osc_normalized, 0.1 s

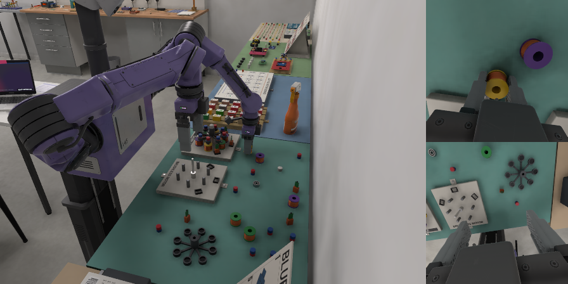R 390 -130 308, 0 0 -100, 0 -100 0, 94. L 488 284 25, 0 0 -100, 0 -100 0, 34. Base. Camera 638 -798 732, -23 82 -53, 96 27 -1

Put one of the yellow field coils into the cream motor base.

[0.000, 0.000, 0.000, 0.000, 0.000, 0.000, -1.00, -0.058, -0.071, 0.050, 0.000, 0.000, 0.000, 0.52, 0.000, 0.000, 0.000]
